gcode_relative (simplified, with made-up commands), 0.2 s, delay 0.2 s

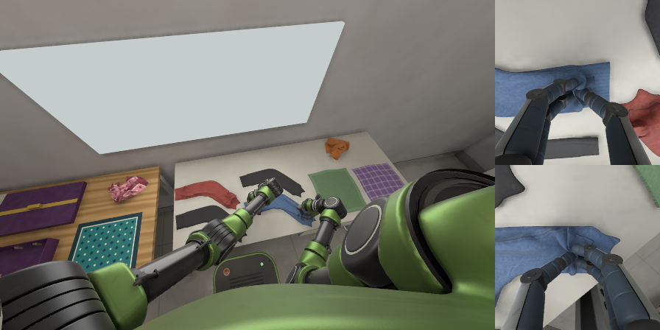R 317 -371 823, 0 0 -100, -71 -70 0, 0, tips 0 -11 145, 12 1 146, -12 2 146. L 411 -116 825, 0 0 -100, 12 99 0, 0, tips 0 5 145, 12 -7 147, -12 -6 147. Base. Head -11 57. Camera 101 -15 1750, 53 -10 -84, -19 -98 0

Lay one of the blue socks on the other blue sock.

T1 G91 G1 X0.0 Y1.5 Z-1.0
T2 G91 G1 X0.5 Y0.0 Z0.1
